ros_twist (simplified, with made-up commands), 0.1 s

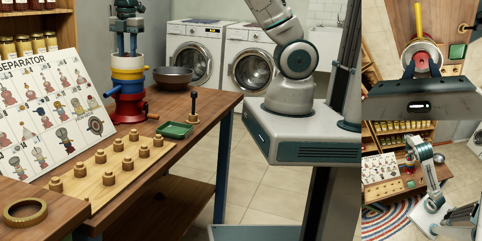R 555 -214 234, -1 -1 -100, -89 46 1, 36. Base. Camera 452 1053 451, -7 -94 -34, -100 6 3

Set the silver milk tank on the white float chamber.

twist: {linear: {x: 0.004, y: -0.004, z: 0.021}, angular: {x: 0.00, y: 0.00, z: 0.00}}
gripper: {position: 0.036}
cmd_vel: {linear: {x: 0.000, y: 0.000}, angular: {z: 0.00}}
